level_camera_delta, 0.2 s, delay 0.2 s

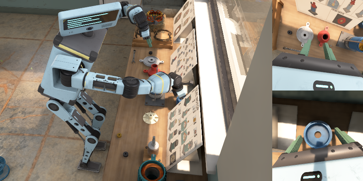R 309 1320 1328, 39 91 10, 23 1 -97, 110. L 97 1128 1689, 34 94 0, -2 0 -100, 43. Base. Camera 1360, 0 68 73, 100 0 0

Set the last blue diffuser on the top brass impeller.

R500515500500500500500 L500500500 B500500500
